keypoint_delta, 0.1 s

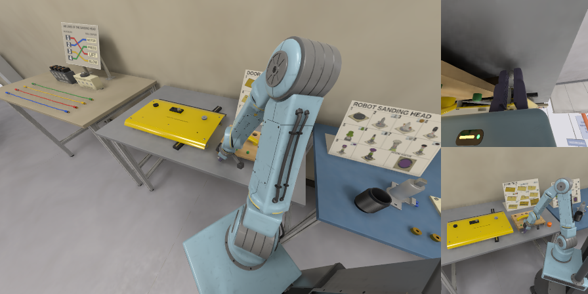R 2 572 454, -28 94 21, -50 5 -86, 10. Head -30 47. Camera 595, 0 73 68, 100 0 0

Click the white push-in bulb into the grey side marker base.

R493468512502505484513504501
